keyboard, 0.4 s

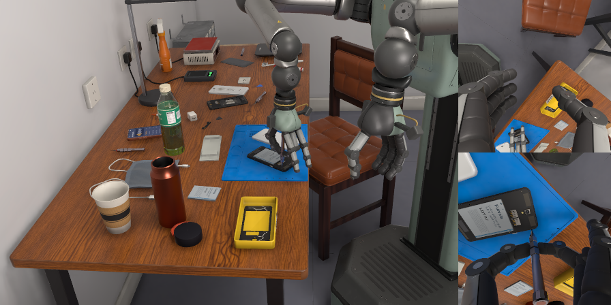R 94 711 1213, -7 100 -6, 61 0 -79, 5, tips 0 -13 129, 23 81 144, 0 10 131, -23 81 144. L 245 553 862, -16 98 -8, -90 -18 -40, 52, tips 0 36 145, 23 -34 146, 0 -34 146, -23 -34 146. Base. Camera 770, -4 49 87, 100 8 0

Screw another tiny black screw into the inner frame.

R> a4 e51 x5 L> x1
